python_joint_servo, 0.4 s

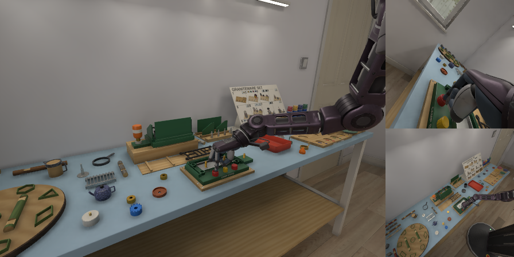R joints 0 24 -17 88 71 -40 -61, 429 -109 46, 22 26 -94, 62 71 34, 0, tips 17 37 68, 15 39 104, 5 37 62, -9 33 55, -18 32 50. Torso joints 801. Base. Camera 175 391 355, 55 -79 -29, -82 -57 -1
arm.servo_j([-0.008, 0.425, -0.290, 1.530, 1.245, -0.695, -1.065])
arm.gripper.move(0.000)
arm.move_thumb(0.017, 0.037, 0.068)
arm.move_index(0.015, 0.039, 0.104)
arm.move_middle(0.005, 0.037, 0.062)
arm.move_ring(-0.009, 0.033, 0.055)
arm.move_little(-0.018, 0.032, 0.050)
torso.move(0.801)
base.move(0.000, 0.000, 0.000)

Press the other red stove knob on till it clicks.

arm.servo_j([0.008, 0.408, -0.302, 1.450, 1.276, -0.683, -1.132])
arm.move_index(0.014, 0.041, 0.105)
torso.move(0.799)
